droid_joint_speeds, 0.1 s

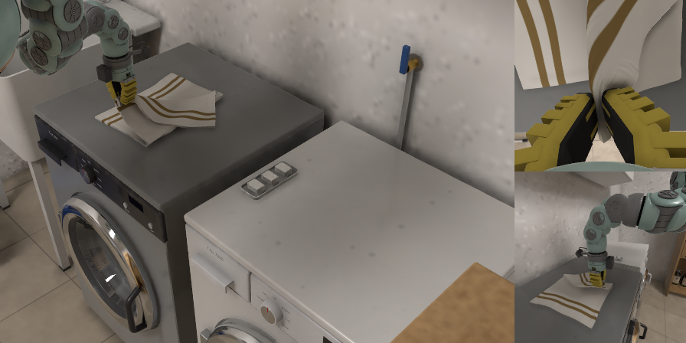R joints -17 2 -30 25 -61 -33 2, 475 195 105, 0 0 -100, 14 -99 0, 2. Torso joints 803. Camera -248 -1064 958, 54 57 -62, 72 -69 -1

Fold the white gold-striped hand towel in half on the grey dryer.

[0.29, 0.03, 0.04, -0.27, 0.15, 0.15, 0.64, 0.97, 0.000]
